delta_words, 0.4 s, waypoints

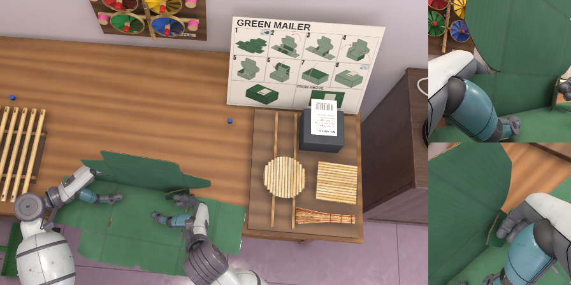R -133 1198 218, -79 49 36, 60 55 58, 71, tips 22 12 153, 29 102 155, 6 104 154. L -290 1260 296, 84 54 -2, -33 49 -81, 41, tips 37 -31 151, 30 -92 154, 6 -93 154. Base. Camera 2100, 0 95 32, 100 0 0

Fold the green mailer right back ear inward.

R left 9 down 2 away 15 tipnear 1 cw 2 tipleft 1 open 1t500500500i501501500m500500500 L right 5 down 17 tipright 1 open 13t484512502i500501501m500501500 B500500500
